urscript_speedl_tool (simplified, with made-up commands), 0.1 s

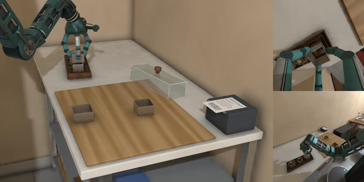R -244 446 1386, 1 100 0, -72 0 -69, 52, tips 0 -36 152, 28 16 151, -31 18 152. Camera 541, 1 40 91, 100 -2 0

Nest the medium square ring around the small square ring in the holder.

speedl(in_tool([-0.002, 0.000, 0.082, 0.00, 0.00, 0.00]), a=5)
rq_move(190)
set_thumb([0.000, 0.000, 0.000])
set_index([0.000, 0.000, 0.000])
set_middle([0.000, 0.000, 0.000])
